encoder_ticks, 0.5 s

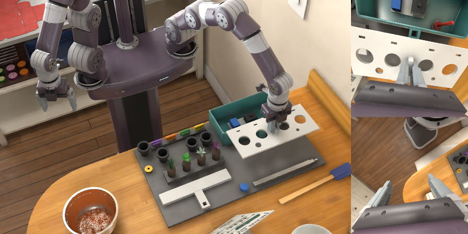R joints 50 -16 11 141 0 44 -25, 183 -333 261, 0 0 -100, 42 91 0, 94. L joints 20 42 7 83 0 47 -20, 510 349 159, 1 0 -100, 0 100 0, 11. Torso joints 827. Base. Camera 1378 -324 1519, -60 21 -77, 38 92 -5
2617,1861,2173,3655,2046,2548,1762,94,2272,2523,2127,2993,2051,2587,1825,11,827,0,0,2048

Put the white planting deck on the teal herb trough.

2614,1863,2173,3654,2047,2548,1764,94,2319,2354,2195,3204,2052,2482,1777,0,827,0,0,2048
